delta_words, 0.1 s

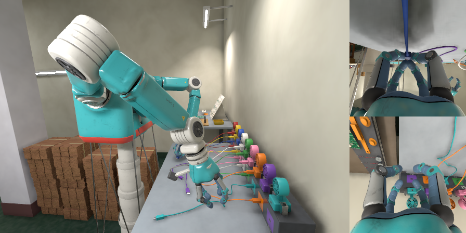R 99 331 455, 34 94 0, 68 -25 69, 34, tips 0 -24 123, 24 0 123, 0 24 123, -24 0 123. L 1 433 993, -39 71 -58, 87 49 2, 7, tips 0 14 120, 14 0 120, 0 -6 117, -5 0 116. Base. Camera 465, -1 19 98, 100 5 0

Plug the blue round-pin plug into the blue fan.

R right 0 close 1i501500500m500501500r500500499 L left 1 up 19 close 7t500489494i480500487m500511493r509500494 B500500500
